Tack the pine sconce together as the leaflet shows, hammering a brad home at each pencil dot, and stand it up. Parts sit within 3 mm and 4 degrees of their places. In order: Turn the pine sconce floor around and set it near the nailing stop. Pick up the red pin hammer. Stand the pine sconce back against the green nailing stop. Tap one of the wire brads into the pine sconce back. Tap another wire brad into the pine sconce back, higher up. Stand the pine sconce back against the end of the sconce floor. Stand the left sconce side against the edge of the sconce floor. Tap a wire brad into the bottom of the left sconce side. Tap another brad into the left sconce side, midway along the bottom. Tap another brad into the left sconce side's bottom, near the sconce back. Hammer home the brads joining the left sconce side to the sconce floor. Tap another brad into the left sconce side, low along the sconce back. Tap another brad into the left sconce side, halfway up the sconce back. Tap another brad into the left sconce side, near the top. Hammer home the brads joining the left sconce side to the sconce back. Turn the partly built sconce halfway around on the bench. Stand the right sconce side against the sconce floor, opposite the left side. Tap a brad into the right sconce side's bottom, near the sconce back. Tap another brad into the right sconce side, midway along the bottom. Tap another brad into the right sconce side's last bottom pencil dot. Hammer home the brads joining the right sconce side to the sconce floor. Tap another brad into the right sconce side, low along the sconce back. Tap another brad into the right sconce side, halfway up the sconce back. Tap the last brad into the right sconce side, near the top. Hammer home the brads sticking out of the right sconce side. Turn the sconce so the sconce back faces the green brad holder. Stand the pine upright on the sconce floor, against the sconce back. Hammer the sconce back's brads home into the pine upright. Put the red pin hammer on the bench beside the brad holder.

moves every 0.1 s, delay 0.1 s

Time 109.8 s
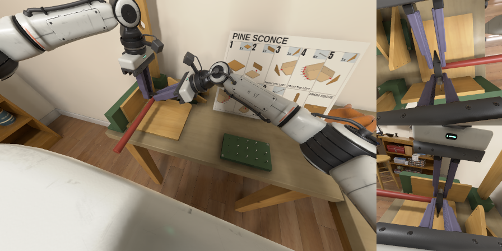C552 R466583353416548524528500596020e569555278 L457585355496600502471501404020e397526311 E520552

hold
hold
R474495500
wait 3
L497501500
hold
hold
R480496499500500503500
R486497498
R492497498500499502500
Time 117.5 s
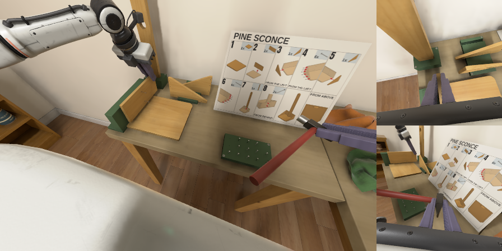C552 R590570301451550572583500556020e627530178 L460581379515590540593500464010e391527305 E520552

L531499463499526500500
L529500458500529500500e494500495
L528500454499530500500e494499495
L526501453499532500500e498501498
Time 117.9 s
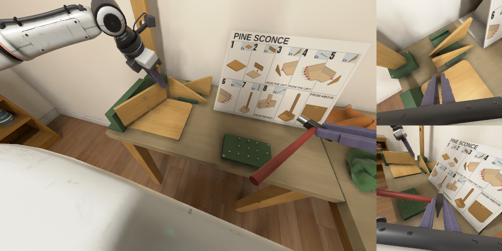C552 R590570301451550572583500556020e627530178 L473580363529590532573500432010e389528304 E520552

L526501453499534501500e501500501
R499499500500500501500 L523502453499534501500
L521501455500533501500
L517501459500530500500
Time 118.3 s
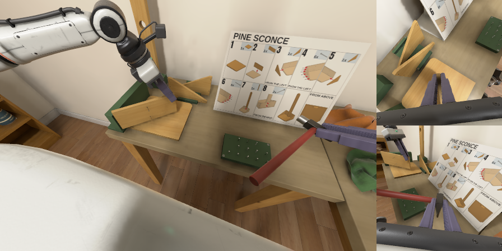C552 R589570301451550572583500556020e627530178 L486580342540591515536500407011e389528304 E520552

R500499500 L510502462499527500500
L503502463499524500500
L498502463500521500500
L495503465500519500500
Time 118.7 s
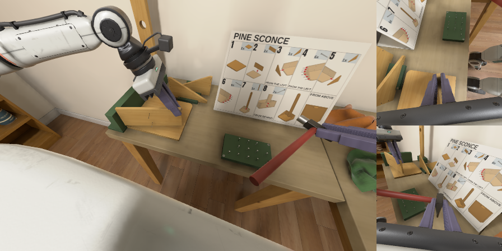C552 R590570301451550572583500556020e627530178 L491581324542591497494500400010e390529305 E520552

L494503470500517501500e497498497
L496501482499511501500
hold
hold
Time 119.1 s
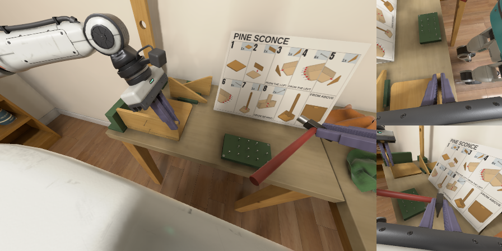C552 R590570301451550572583500556020e627530178 L489582312541591487471500404010e388529303 E520552

hold
L499503500
L498506501501499500500
L496506502
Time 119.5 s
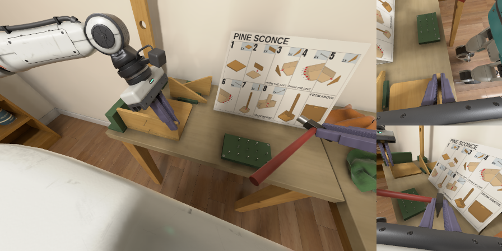C552 R590570301451550572583500556020e627530178 L489582312540591487470499405010e388530303 E520552

L496503501500499501500
L494502501
L493501502
hold
